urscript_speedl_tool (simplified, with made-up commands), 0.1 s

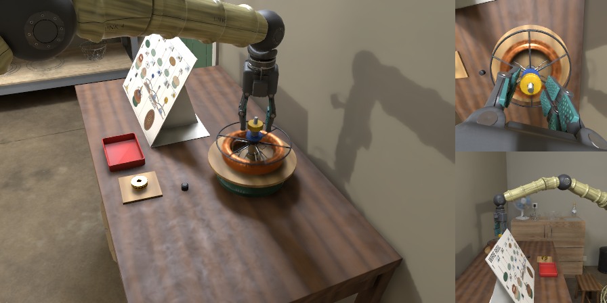R 93 519 826, 0 100 0, 100 0 -6, 50. Camera 697, 2 60 80, 100 -4 0

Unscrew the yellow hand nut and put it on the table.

speedl(in_tool([0.000, 0.000, 0.000, 0.00, 0.00, 0.00]), a=5)
rq_move(195)
